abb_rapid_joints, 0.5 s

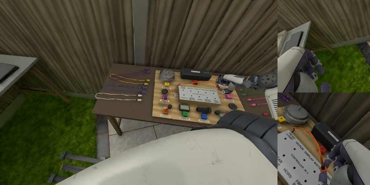R joints -43 42 61 102 81 -67 -22, 295 -616 960, 8 14 -99, 99 -15 6, 2, tips 18 35 106, 18 58 108, 6 46 62, -10 43 56, -22 41 51. L joints -19 63 51 125 73 -92 12, 390 469 1137, 0 0 -100, -100 1 0, 10, tips 17 -29 107, 18 -65 108, 6 -43 74, -10 -40 66, -21 -40 59. Torso joints 773. Base. Head -22 55. Camera 117 -27 1474, 53 -22 -82, -38 -93 0
T_ROB_R: MoveAbsJ [-42.9,41.7,61.0,101.7,80.8,-67.1,-22.0], vmax, fine, tool0;
T_ROB_R: g_MoveTo 1.9;
T_ROB_R: Set_thumb [17.5,35.1,105.9];
T_ROB_R: Set_index [18.4,58.4,108.2];
T_ROB_R: Set_middle [6.4,45.5,61.8];
T_ROB_R: Set_ring [-10.4,42.7,55.7];
T_ROB_R: Set_little [-21.9,41.2,50.6];
T_ROB_L: MoveAbsJ [-18.6,62.8,50.9,124.7,73.4,-92.1,12.1], vmax, fine, tool0;
T_ROB_L: g_MoveTo 9.8;
T_ROB_L: Set_thumb [17.4,-29.0,106.6];
T_ROB_L: Set_index [17.9,-64.7,107.8];
T_ROB_L: Set_middle [6.2,-43.1,74.4];
T_ROB_L: Set_ring [-9.7,-40.1,65.9];
T_ROB_L: Set_little [-21.5,-39.5,59.4];
Set_torso [772.9];
Set_base [0.0,0.0,0.0];
Set_head [-22.2,54.9];

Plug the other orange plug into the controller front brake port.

T_ROB_R: MoveAbsJ [-35.9,43.8,57.8,84.1,95.6,-74.2,-24.3], vmax, fine, tool0;
T_ROB_R: g_MoveTo 0.0;
T_ROB_R: Set_thumb [18.7,47.7,98.4];
T_ROB_R: Set_index [21.2,44.7,99.5];
T_ROB_R: Set_middle [6.4,45.6,61.8];
T_ROB_R: Set_ring [-10.7,43.0,55.5];
T_ROB_R: Set_little [-21.5,41.2,50.5];
T_ROB_L: g_MoveTo 10.0;
T_ROB_L: Set_thumb [17.2,-28.9,106.6];
T_ROB_L: Set_index [17.4,-64.5,107.9];
T_ROB_L: Set_middle [6.1,-43.2,74.1];
T_ROB_L: Set_ring [-9.6,-40.2,66.3];
T_ROB_L: Set_little [-21.3,-39.6,59.5];
Set_base [0.1,0.1,0.0];
